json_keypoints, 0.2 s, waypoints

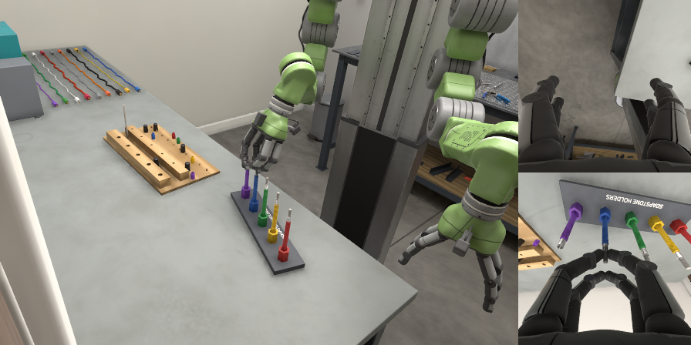R 419 -120 165, 40 -13 -91, 30 95 0, 2, tips 19 -7 147, 18 10 147, -18 6 145, -18 -6 145. L 452 376 176, 0 0 -100, 0 -100 0, 126, tips 18 74 147, 18 -74 147, -18 -74 147, -18 74 147. Base. Camera 1054 394 670, -67 -51 -54, -65 76 8
{"right": {"points": [371.3, -104.8, 273.5, 416.2, -130.2, 164.6, 422.6, -109.7, 164.6], "thumb": [18.8, -7.1, 147.1], "index": [18.4, 10.4, 147.2], "middle": [-18.4, 6.2, 145.2], "ring": [-18.4, -5.6, 145.5]}, "left": {"points": [451.7, 376.5, 296.4, 451.5, 303.4, 176.3, 451.5, 449.5, 176.4], "thumb": [18.4, 74.0, 146.6], "index": [18.4, -74.1, 146.5], "middle": [-18.4, -74.1, 146.5], "ring": [-18.4, 74.1, 146.5]}, "base": [0.0, 0.0, 0.000]}

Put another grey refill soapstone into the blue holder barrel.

{"right": {"points": [371.4, -104.8, 273.8, 415.7, -132.1, 164.9, 423.2, -108.0, 164.9], "thumb": [18.8, -9.1, 146.9], "index": [18.4, 13.2, 147.0], "middle": [-18.4, 7.7, 145.3], "ring": [-18.4, -7.6, 145.2]}, "left": {"points": [451.8, 376.3, 296.4, 451.7, 303.3, 176.4, 451.7, 449.4, 176.5]}, "base": [-0.2, -0.1, 0.000]}
